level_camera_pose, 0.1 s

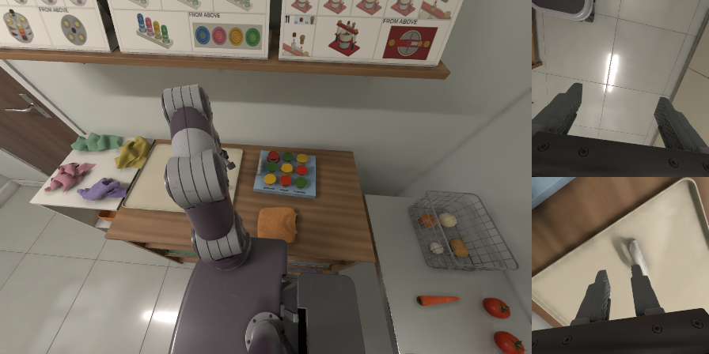R -201 718 480, 0 100 1, -44 1 -90, 30. L -411 646 -474, 0 100 0, -7 0 -100, 94. Base. Head -86 57. Camera 838, 0 84 54, 100 0 0
R450680370500600501456501410030 L397662132500600500493500400094 B500500500 E500500

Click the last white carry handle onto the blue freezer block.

R445681367500600501470501405030 E501500
